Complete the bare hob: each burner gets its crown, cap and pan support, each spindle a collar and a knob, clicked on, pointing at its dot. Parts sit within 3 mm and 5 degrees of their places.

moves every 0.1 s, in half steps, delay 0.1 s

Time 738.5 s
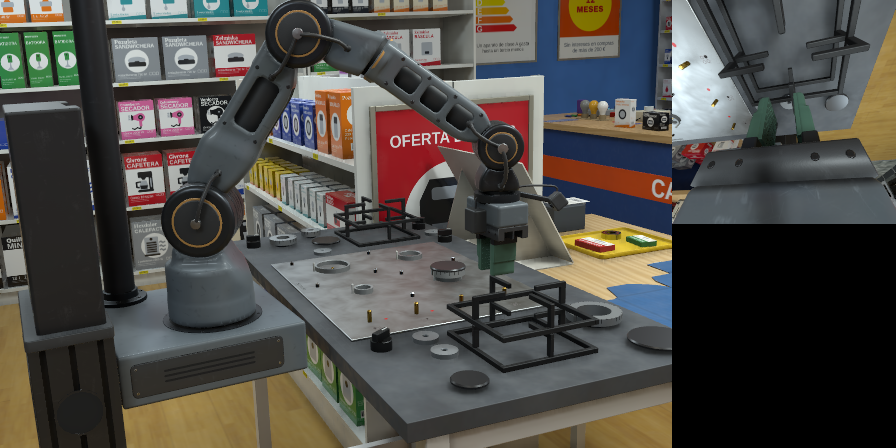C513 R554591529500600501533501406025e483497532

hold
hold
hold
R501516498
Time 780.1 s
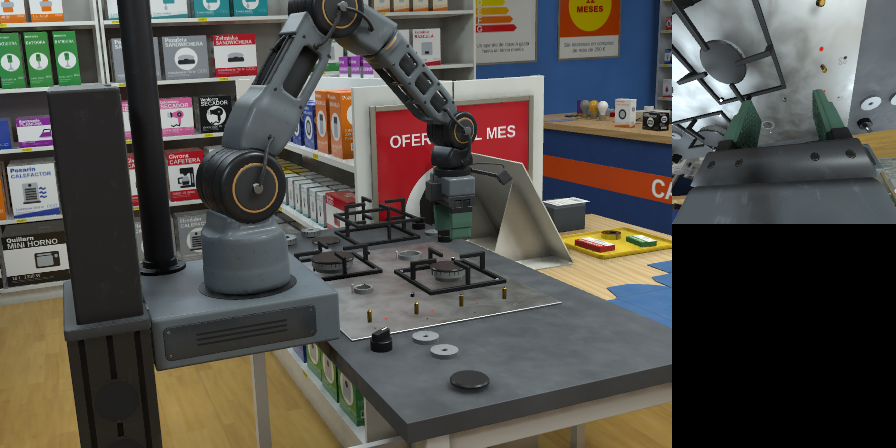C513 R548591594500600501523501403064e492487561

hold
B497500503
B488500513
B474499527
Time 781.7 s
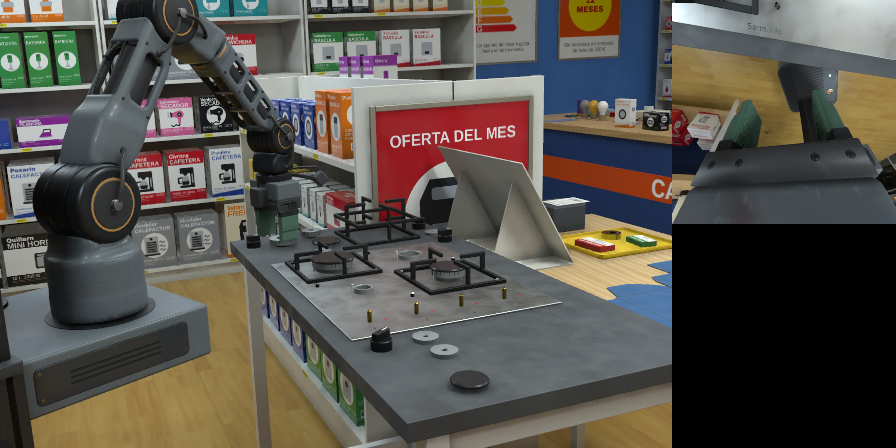C513 R462591603500600500563500422064e427487549

R506502500 B516501517
B527502532
B537502547
R499500504 B547503556
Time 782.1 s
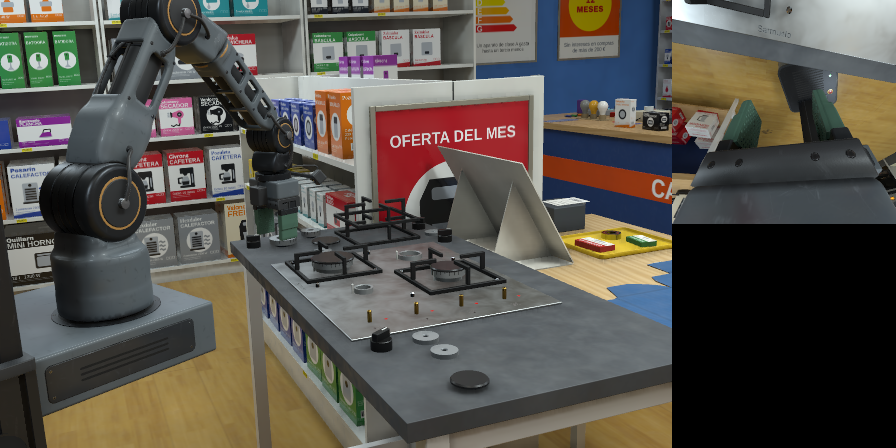C513 R462591609500600501566500424064e428487554

B555504563
B561505568
B566505572
B569505572
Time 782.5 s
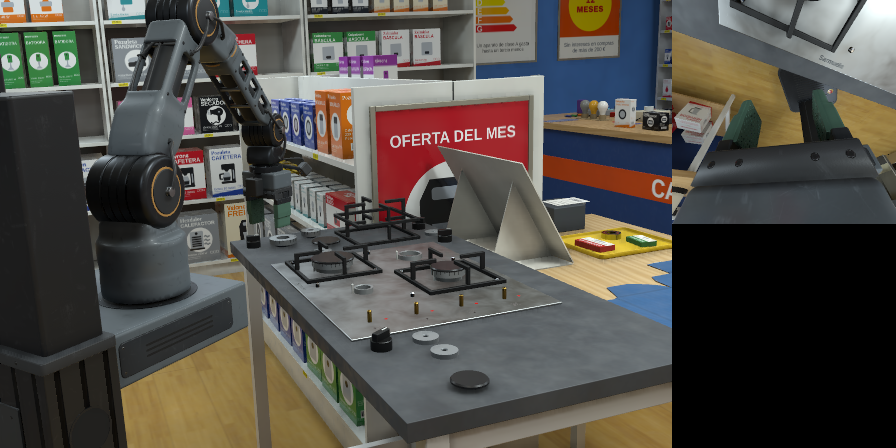C513 R456591637500600501578500438064e433487577

B569505573
R498500499 B567505572
B562505568
B557504561
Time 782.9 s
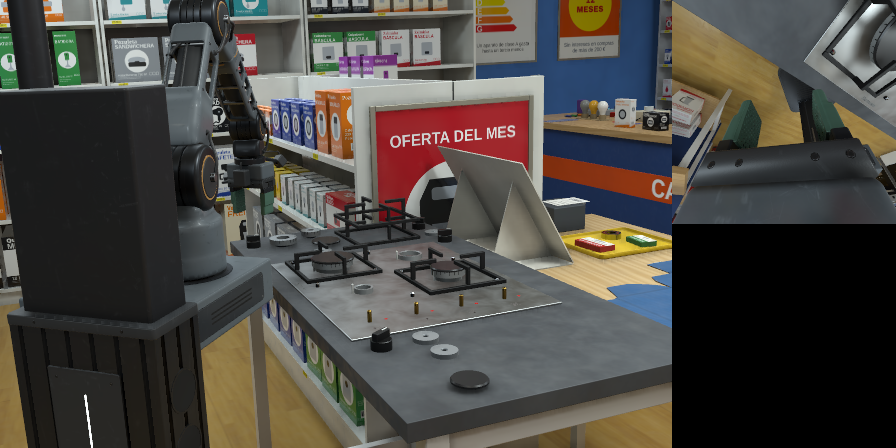C513 R443591670500600500590500456064e433487606

R500500500 B550503552
B540502541
R501498496 B530502531
B519501519
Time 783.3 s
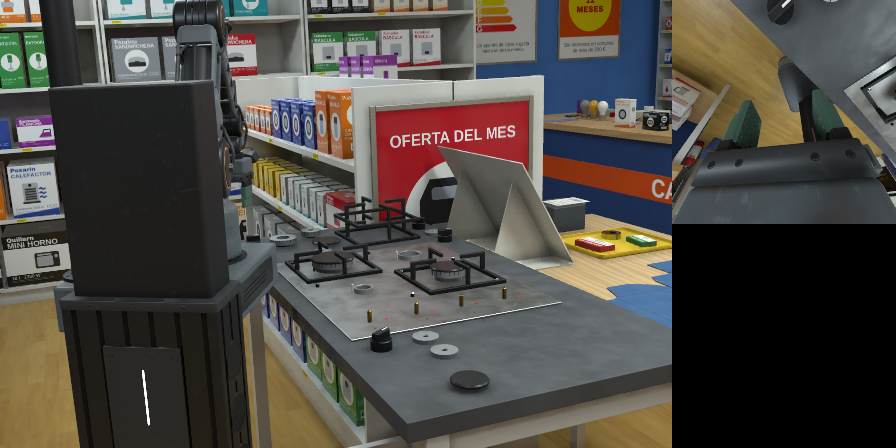C513 R428591693500600500596500471064e430487628

B507501506
R503498499
hold
hold
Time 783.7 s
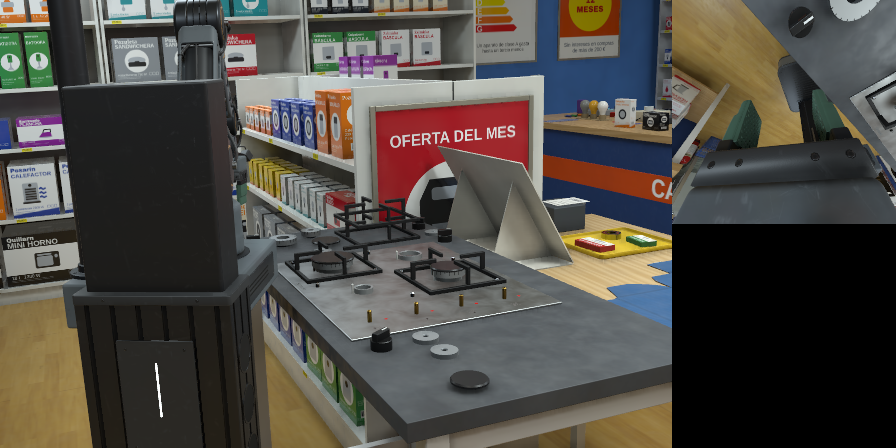C513 R426591697500600500597500474064e429487633

hold
hold
hold
hold
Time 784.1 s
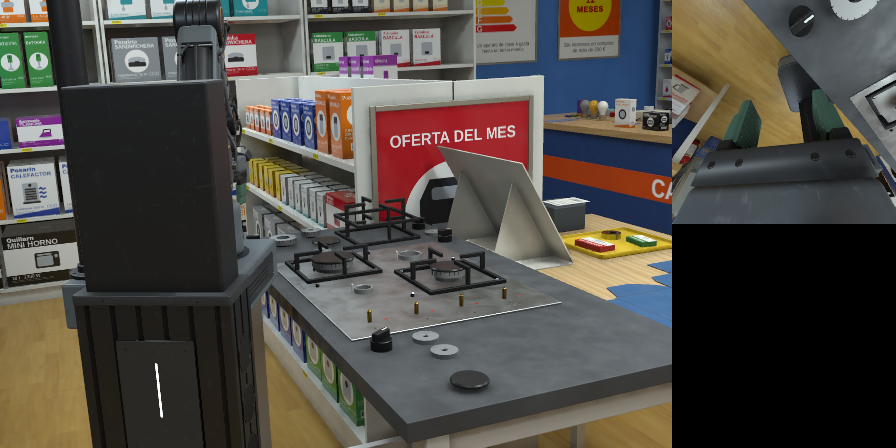C513 R426591697500600500597500474064e429487633

hold
R504500501500502500500 B500500500
R519506512500512500500
R538514524500524500500
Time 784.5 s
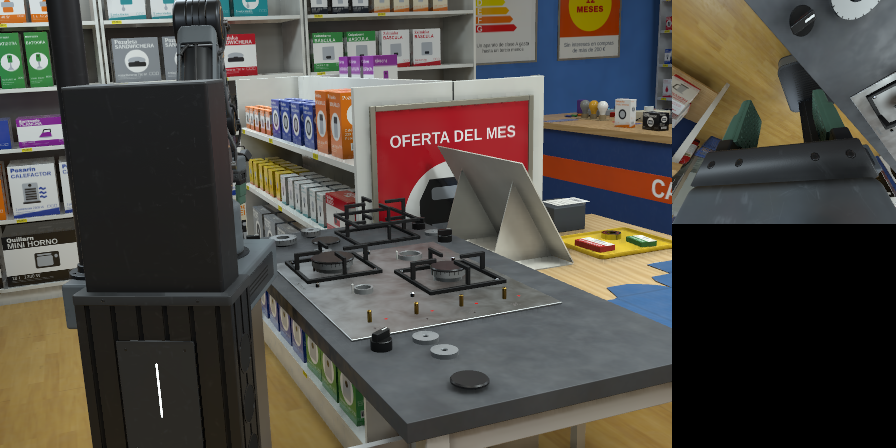C513 R426591697500600500597500474064e429487633

R556522538500542500500
R566526544500558500500
R566526544500566500500
R562524540500568500500
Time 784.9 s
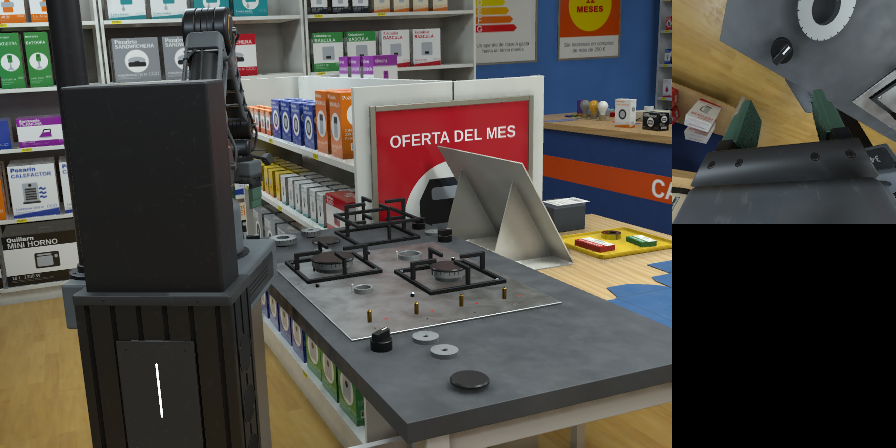C513 R436595704500600500585500448064e433491639

R558522538501568498500
R556522538501568498500
R557522536500566500500
R555520535500566500500
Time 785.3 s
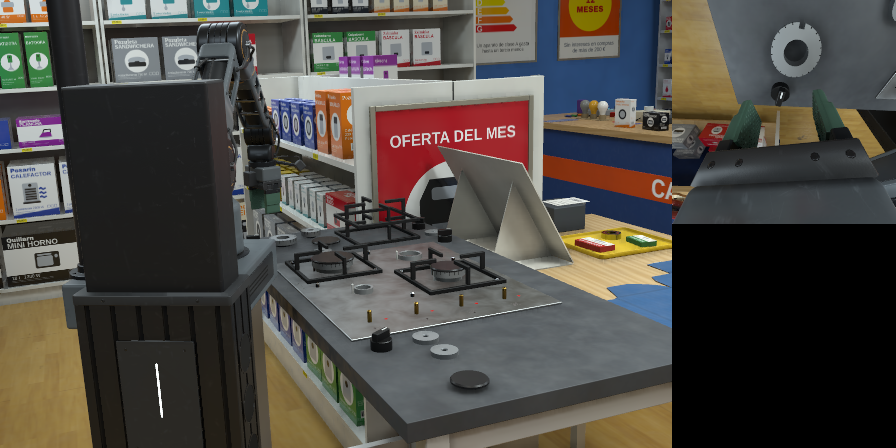C513 R449600713500600500549500413064e439499646

R558522538500568500500
R560522539501566498500
R565524541501566498500
R568526545501564498500
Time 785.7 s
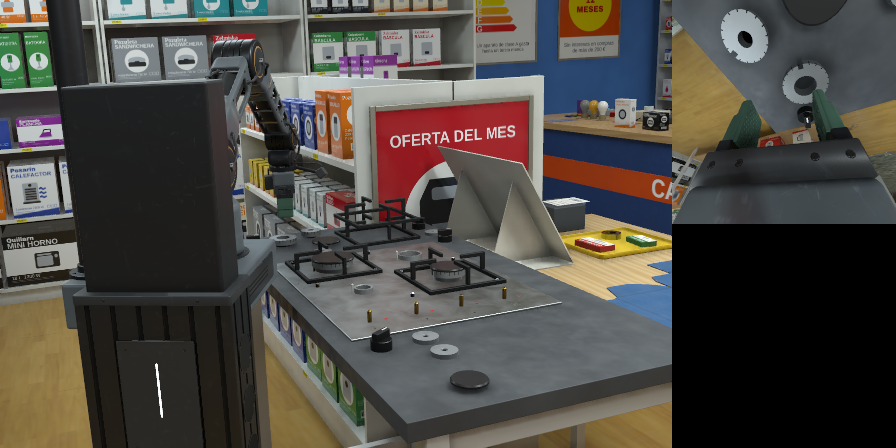C513 R463605722500600500497500400064e447510654

R560524539500550500500
R545518529502532501500
R524508516502516501500
R509502506
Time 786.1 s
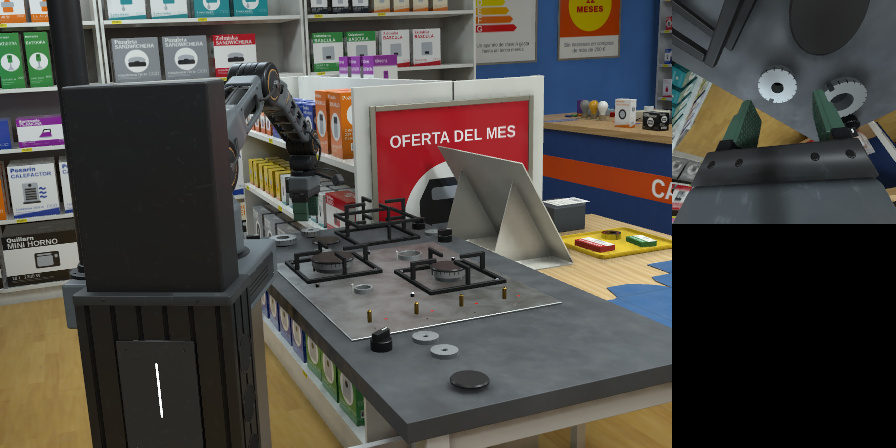C513 R473610729500600499466499406064e452519658

R502500501501500498500
hold
hold
R500514500
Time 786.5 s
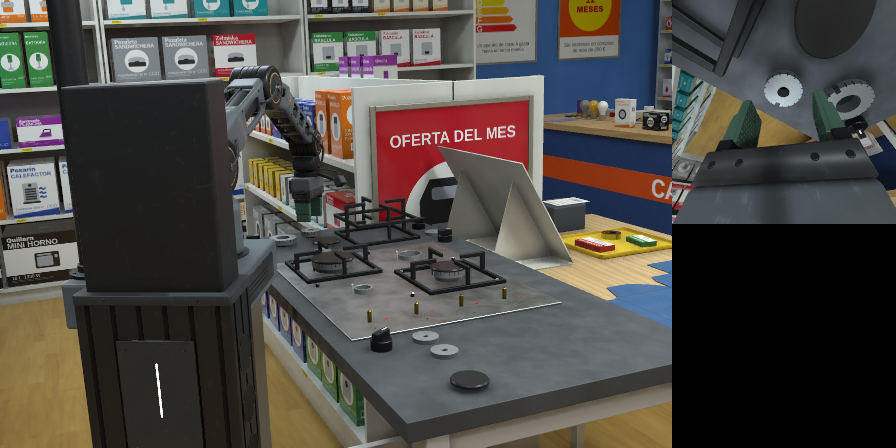C513 R474610729500600500464500407064e452520658

R502530501
R502542501
R500542500
R501534498
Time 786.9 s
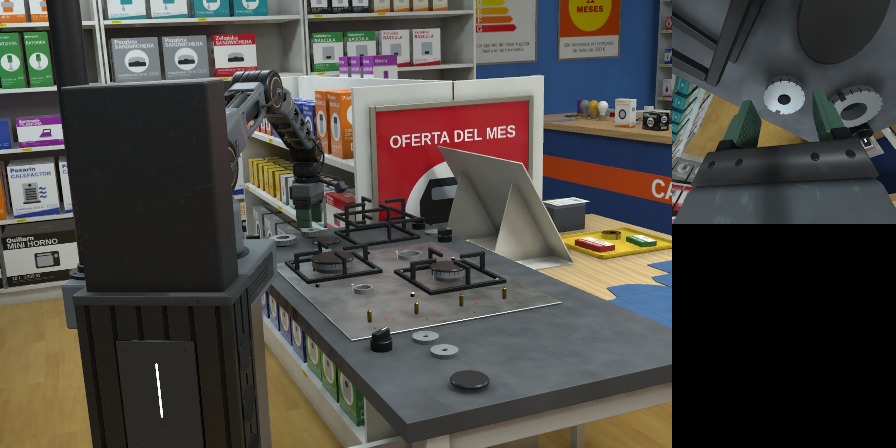C513 R475615729500600500464500407064e452523659

R500524500
R500514500
hold
hold
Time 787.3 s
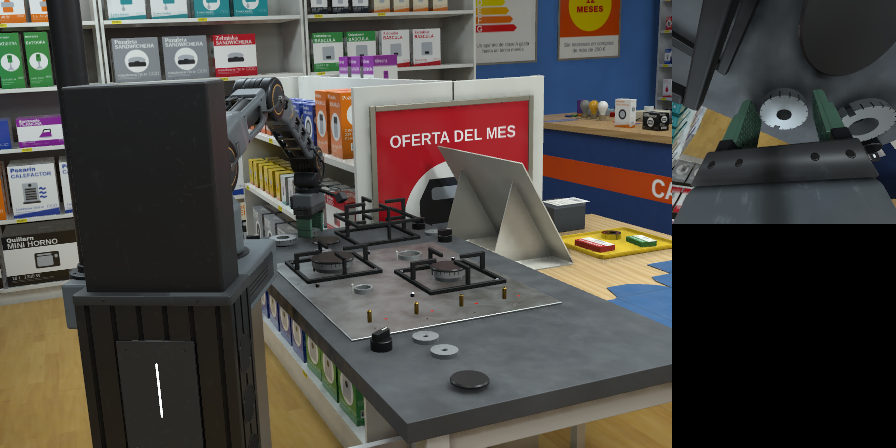C513 R475621729500600500464500407064e453527660

R500498500500500500474
hold
hold
hold
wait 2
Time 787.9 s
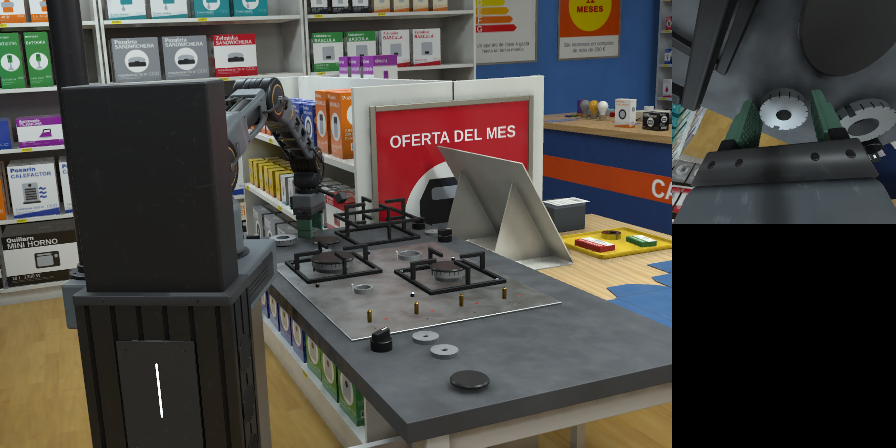C513 R474621729500600500464500407052e453527660

hold
hold
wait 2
R501482498
R502460494
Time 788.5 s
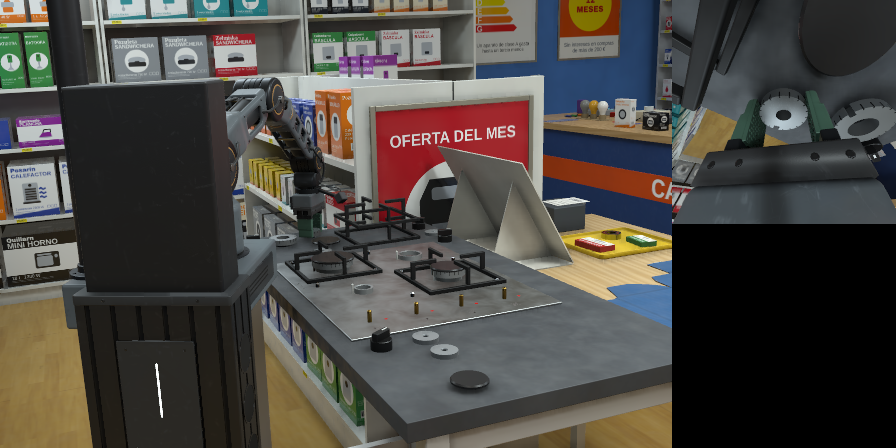C513 R474621729500600500464500407050e453527660

R506432479500498500500
R512418455500496500500
R518432423500488500500
R525458396499480502500
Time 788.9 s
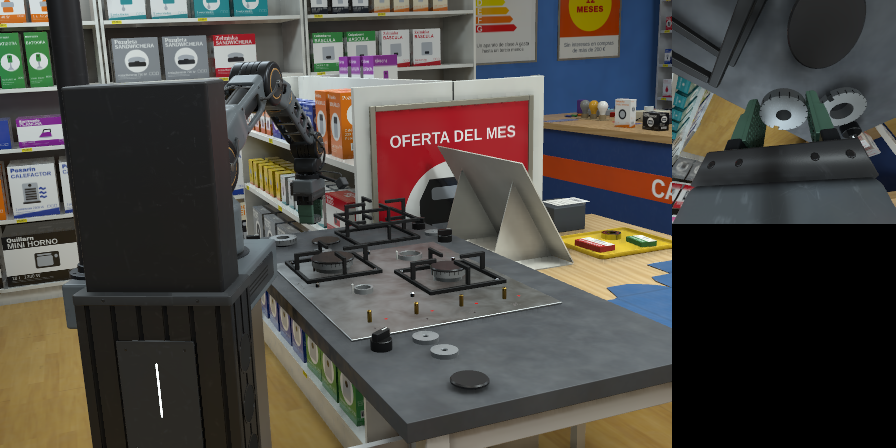C513 R476606723500600501467501406050e453510652

R529482380497472501500
R529496378498466499500
R530502376498462499500
R530502376500460500500
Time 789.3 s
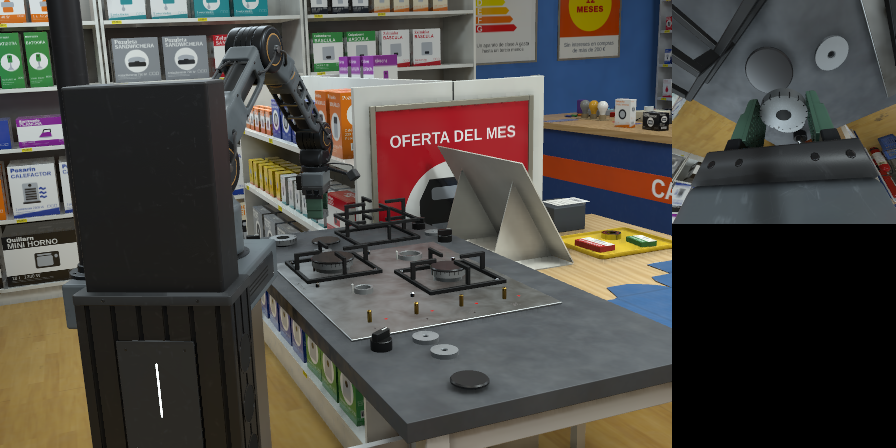C513 R481603701500600501484501401050e454499642

R530502376500458500500
R530502376498456499500
R531502374498454499500
R530502376498454499500
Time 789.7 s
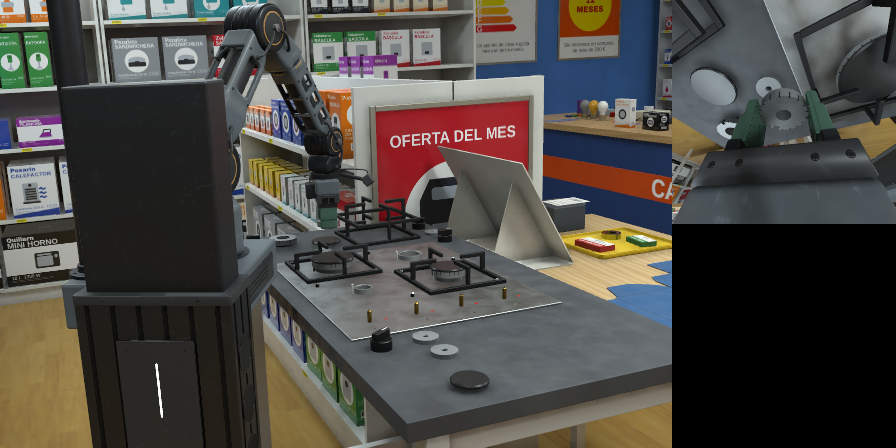C513 R487603675500600501514501401050e457490629

R531502374498454499500
R530502376498454499500
R531502374497454501500
R531502374498456499500
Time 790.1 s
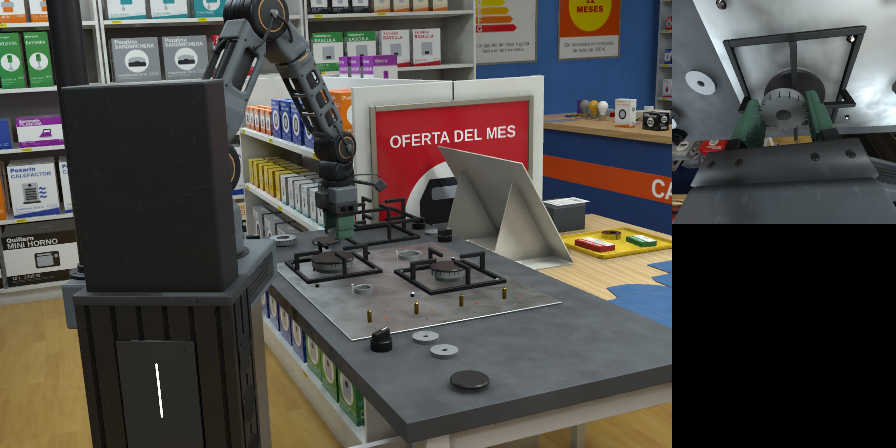C513 R494604650500600501546501411050e459484616

R531502374498460499500
R531502374498464499500
R529502378498468499500
R526502387498472499500
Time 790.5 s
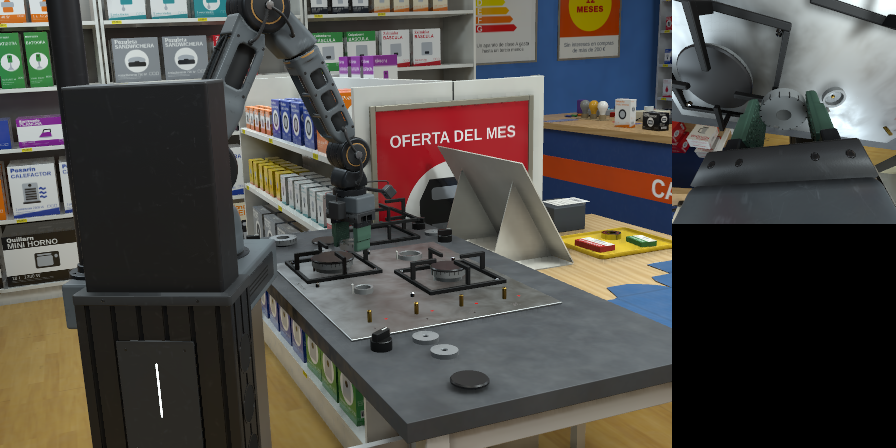C513 R500604624500600501569501428050e461481604

R520500411498480499500
R515500441498488499500
R510500470
hold
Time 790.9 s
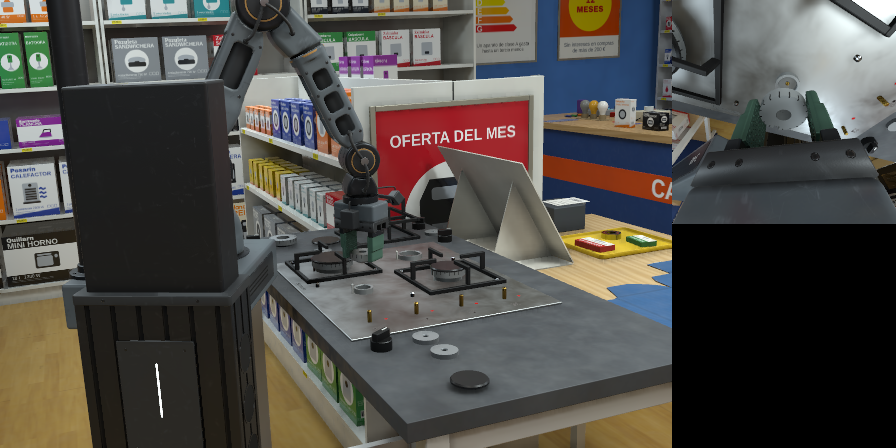C513 R504604605500600501579500439050e463481596

R501500498
hold
R500502500
R499512502
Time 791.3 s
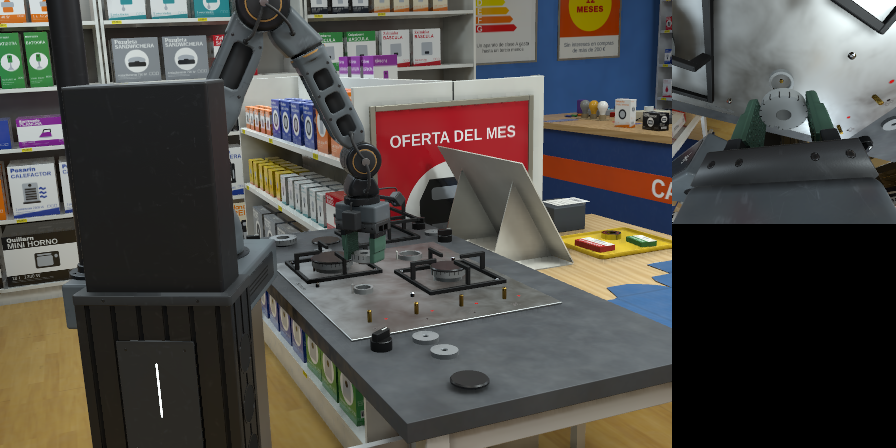C513 R504604604500600500580500440050e463481596

R497526501
R495542502
R496552500
R496546500
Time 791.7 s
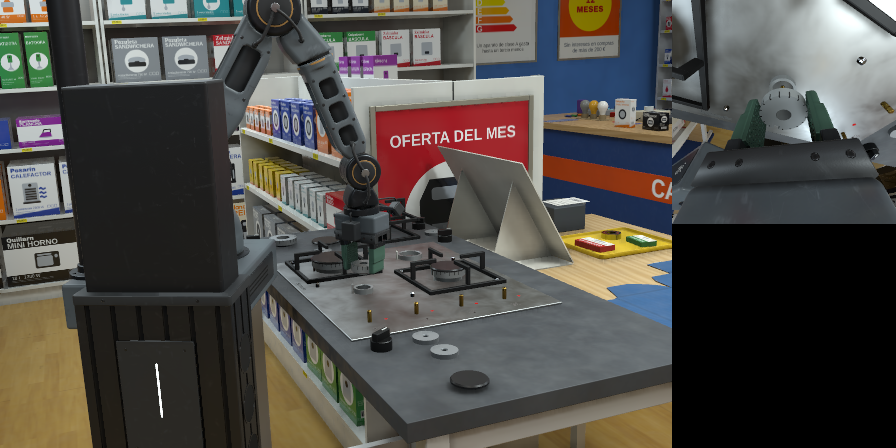C513 R504611604500600500580500440050e468483597

R498532499
R500522500
R500518500
R500512500
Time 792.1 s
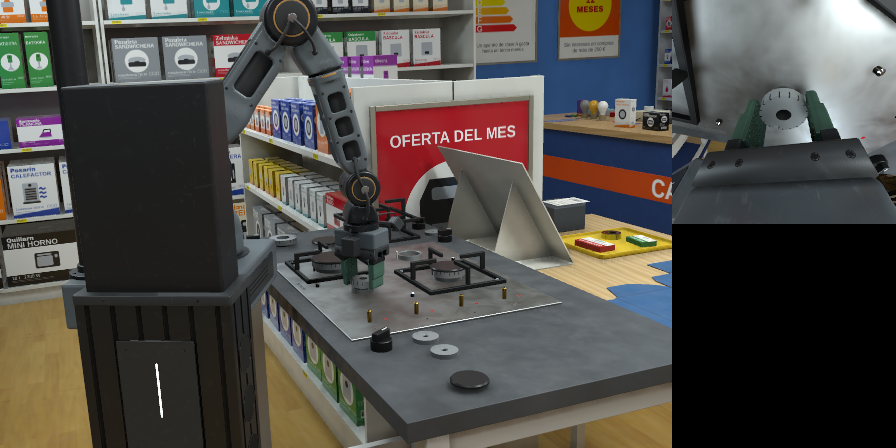C513 R504618604500600500580500440050e475488598

hold
hold
R500500500
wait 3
R500500500500500500510
hold
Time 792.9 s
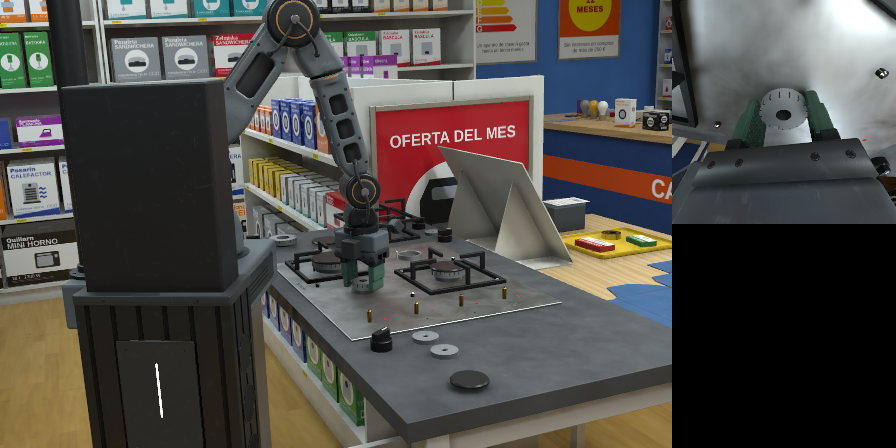C513 R503618604500600500580500440050e476489599

hold
hold
hold
hold
R500482500500500500522
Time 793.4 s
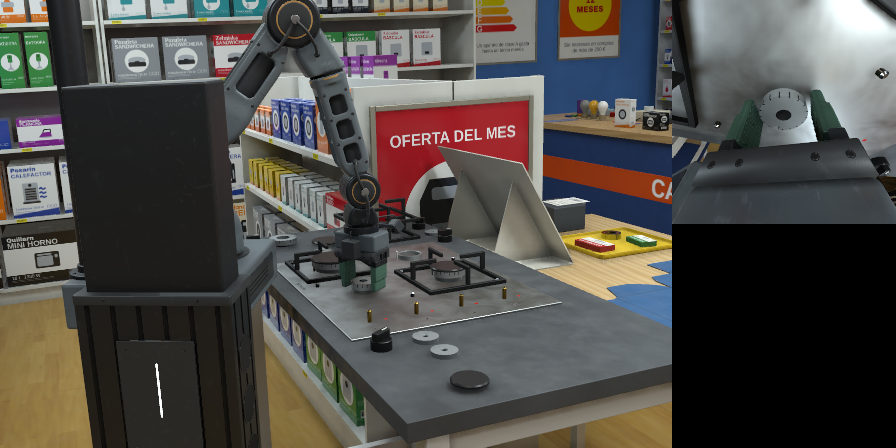C513 R503618604500600500580500440060e476489599

R499460504
R492430520500498500500
R480416544499494502500
R467436577500478500500
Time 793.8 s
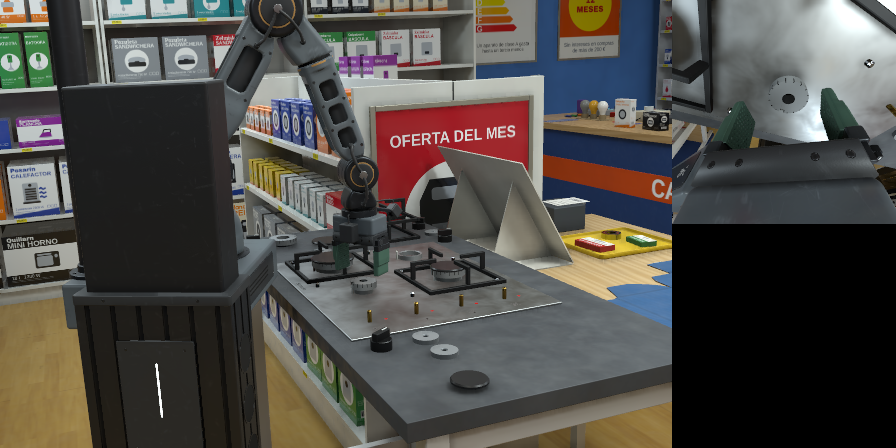C513 R502608607500600500580500441082e468484598

R456470605500458500500
R451494618501444503500
R451506618501438503500
R452510610502434501500
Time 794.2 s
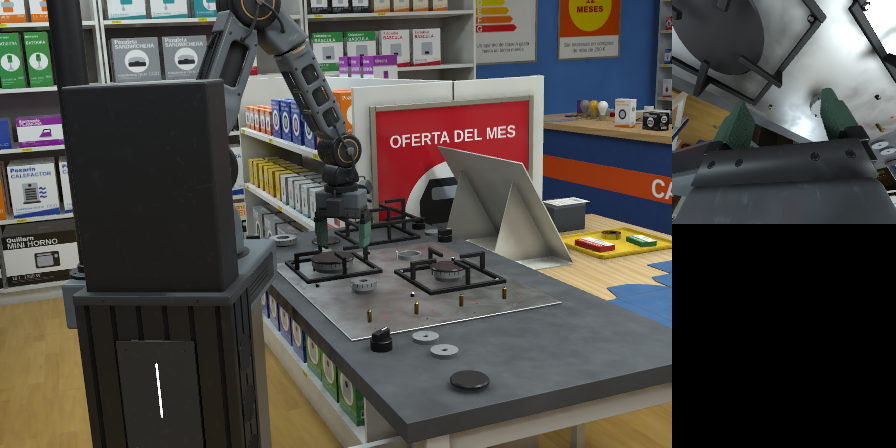C513 R493602628500600500595500468082e457479604

R454510604502432501500
R456510599502432501500
R459510598502432501500
R459510596502432501500
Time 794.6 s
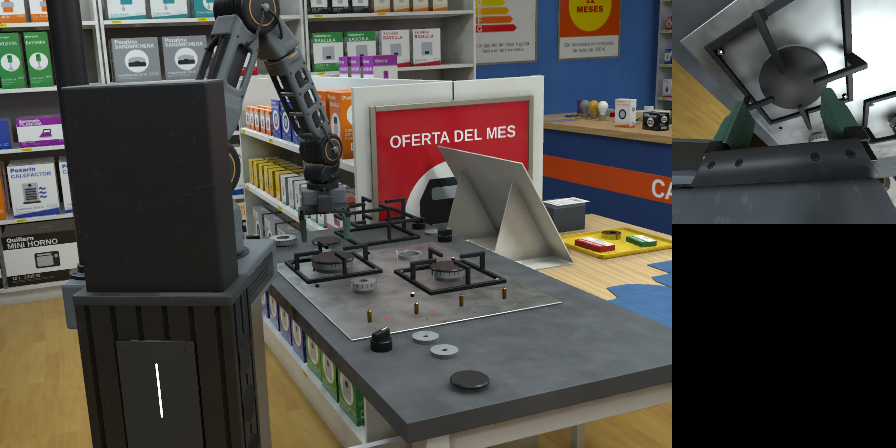C513 R484604649500600500599500516082e455482615

R458510593502432501500
R459510591502432501500
R458510593502432501500
R459510598500432500500
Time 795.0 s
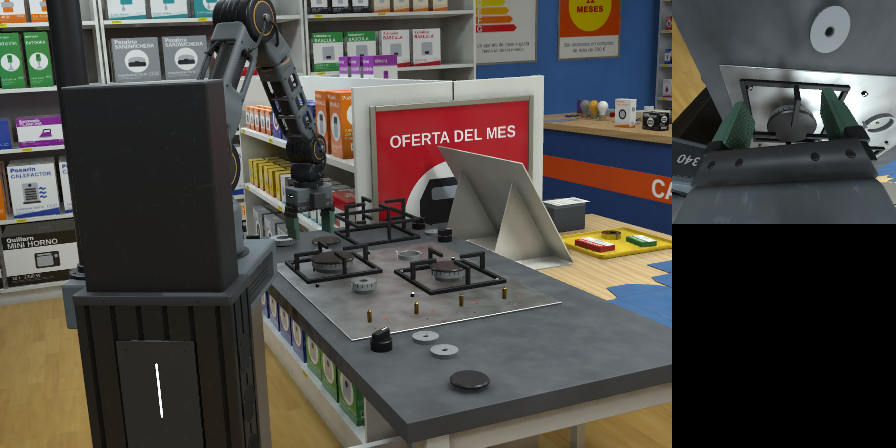C513 R475606671500600500576500565082e452487628

R458510600500432500500
R454510604502432501500
R452510608502434501500
R451510612502440501500
